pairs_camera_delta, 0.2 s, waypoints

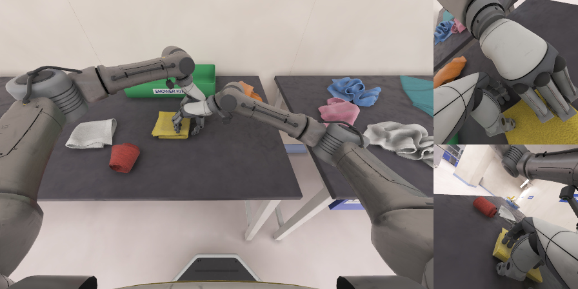R -121 -54 647, -36 61 70, -93 -24 -27, 43, tips 14 21 134, 25 81 135, 7 80 134, -11 79 131. L -112 -123 710, -36 61 71, -93 -24 -27, 42, tips 14 -21 134, 25 -78 135, 7 -79 135, -12 -80 131. Base. Head 0 49. Camera 480, 0 -66 -75

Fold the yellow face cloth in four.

R: position x=+15 y=-1 z=+0 rotation rx=+0.0 ry=-0.4 rz=+0.1 grip=-2 thumb thumb_x=+0 thumb_y=+1 thumb_z=+0 index index_x=+0 index_y=-2 index_z=+1 middle middle_x=+0 middle_y=+0 middle_z=+1 ring ring_x=+0 ring_y=+0 ring_z=+0 | L: position x=+14 y=+0 z=+0 rotation rx=-0.4 ry=-0.4 rz=-0.1 grip=-1 thumb thumb_x=+0 thumb_y=-1 thumb_z=+0 index index_x=+0 index_y=-2 index_z=+0 middle middle_x=+0 middle_y=+0 middle_z=+0 ring ring_x=+0 ring_y=+0 ring_z=+0 | base forward=+0 left=+0 turn_left=+0.0 | head pan=+0.1 tilt=+0.0
